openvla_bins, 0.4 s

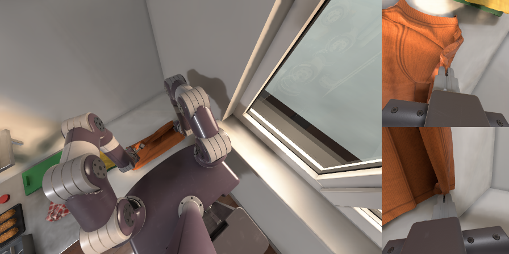R -111 -20 941, -42 -16 89, -46 -81 -36, 2. L -371 156 828, -28 -11 96, -53 -81 -24, 4. Base. Camera 894, 0 -45 -90

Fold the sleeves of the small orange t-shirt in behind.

134 139 132 144 115 135 0 138 149 141 151 103 135 0 128 128 128
